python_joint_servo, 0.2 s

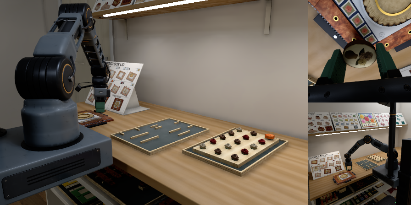R joints -44 50 83 5 49 67, 431 380 870, -6 3 -100, 44 90 0, 55. Torso joints 518. Base. Camera -180 -663 1165, 66 71 -22, 73 -68 -1
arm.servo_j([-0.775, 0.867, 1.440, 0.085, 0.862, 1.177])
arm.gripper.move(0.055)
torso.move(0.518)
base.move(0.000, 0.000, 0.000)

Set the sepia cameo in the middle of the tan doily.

arm.servo_j([-0.818, 0.893, 1.389, 0.100, 0.873, 1.368])
arm.gripper.move(0.049)
